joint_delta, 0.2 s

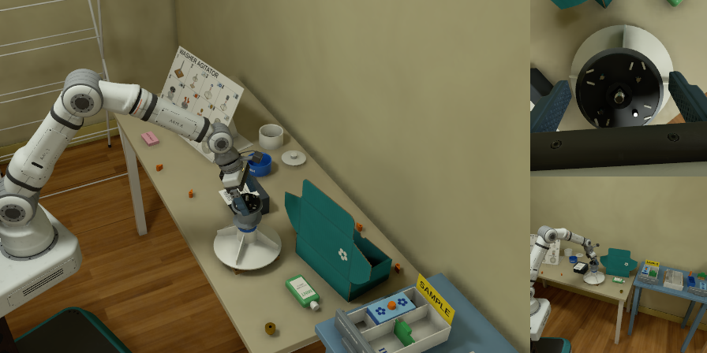R joints 37 31 92 -11 38 25, 559 -412 216, 21 -30 -93, -82 -57 0, 97. Torso joints 417. Base. Camera -398 -1410 1409, 56 54 -62, 70 -71 1

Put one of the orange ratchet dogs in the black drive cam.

R489459535502507496500 B500500500
